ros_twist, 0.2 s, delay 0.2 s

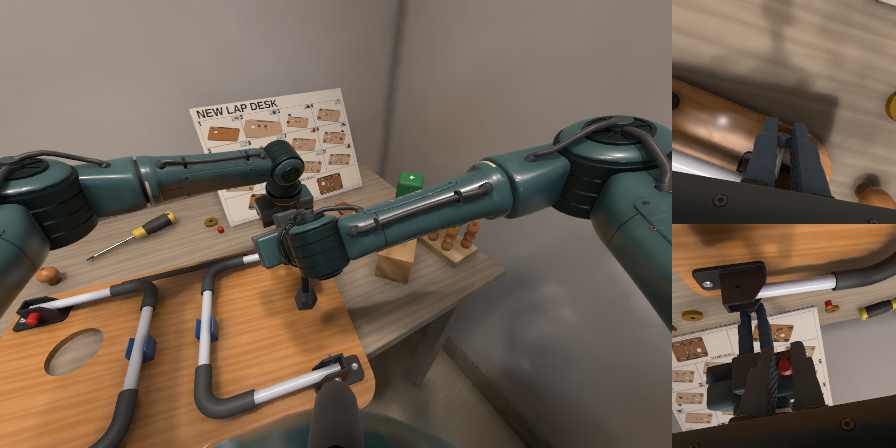R 475 105 126, 70 41 -58, -51 86 0, 13. L 578 117 45, 22 12 -97, 50 -87 1, 12. Base. Head 0 40. Camera 115 0 459, 77 0 -64, 0 -100 0

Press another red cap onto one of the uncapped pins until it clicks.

right_twist: {linear: {x: 0.000, y: 0.000, z: 0.000}, angular: {x: 0.00, y: 0.00, z: 0.00}}
right_gripper: {position: 0.000}
left_twist: {linear: {x: 0.006, y: 0.003, z: 0.000}, angular: {x: 0.03, y: 0.01, z: 0.03}}
left_gripper: {position: 0.003}
cmd_vel: {linear: {x: 0.000, y: 0.000}, angular: {z: 0.00}}
head: {pan: 0.00, tilt: 0.00}
